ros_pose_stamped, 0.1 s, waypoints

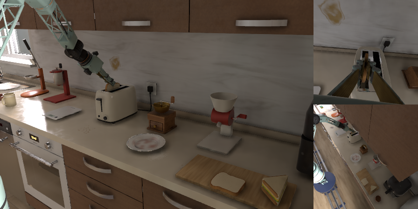R 993 276 229, 70 -6 -71, -8 -100 1, 7. Base. Camera -175 -943 636, 76 56 -32, 59 -81 -2
pose: {position: {x: 0.9934, y: 0.2756, z: 0.2293}, orientation: {x: 0.923, y: -0.035, z: 0.382, w: 0.017}}
gripper: {position: 0.0065}
base: {forward: 0.0000, left: 0.0000, turn_left: 0.000}

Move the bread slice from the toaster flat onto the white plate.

pose: {position: {x: 0.9934, y: 0.2756, z: 0.2993}, orientation: {x: 0.922, y: -0.036, z: 0.385, w: 0.015}}
gripper: {position: 0.0079}
base: {forward: -0.0001, left: -0.0003, turn_left: 0.000}
